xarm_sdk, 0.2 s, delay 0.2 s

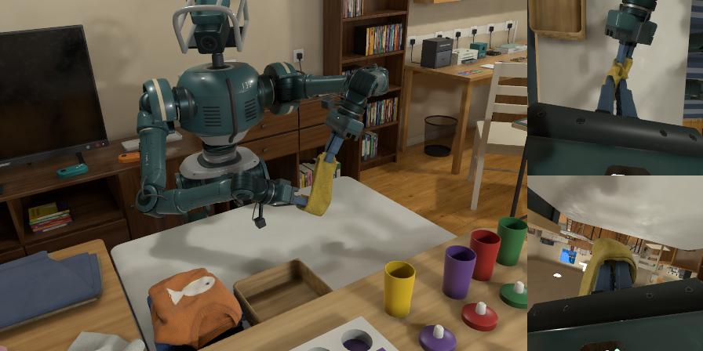R 470 102 888, 6 88 -46, -88 -17 -45, 4. L 496 146 1034, -3 -46 -89, -100 7 0, 6. Base. Camera 1445 -393 1496, -85 32 -42, 37 93 -6
right.set_servo_cartesian([470.0, 101.5, 888.4, -135.9, 49.9, -42.3])
right.set_gripper_position(30)
left.set_servo_cartesian([496.0, 145.7, 1033.6, -179.9, -27.7, -94.1])
left.set_gripper_position(46)
base.move(0.0, 0.0, 0.0)

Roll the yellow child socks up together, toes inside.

right.set_servo_cartesian([471.2, 101.6, 888.6, -139.3, 52.8, -46.4])
right.set_gripper_position(1)
left.set_servo_cartesian([495.8, 144.2, 1034.1, -179.7, -27.4, -94.2])
left.set_gripper_position(50)
base.move(0.0, -0.1, 0.0)
